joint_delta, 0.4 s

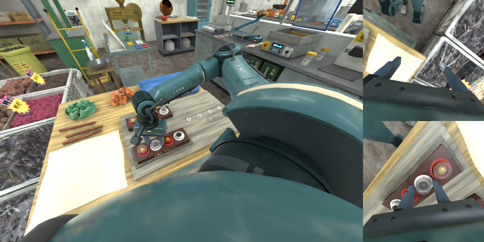R joints 90 52 -106 124 -99 77 -57, 358 -190 68, -1 0 -100, 77 64 -1, 46. L joints -24 128 35 128 121 -73 53, 337 246 245, 0 0 -100, 0 100 0, 110. Torso joints 379. Base. Head -47 47. Camera 84 -58 506, 46 -50 -73, -73 -68 0

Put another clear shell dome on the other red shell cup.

R519508515509525519496500
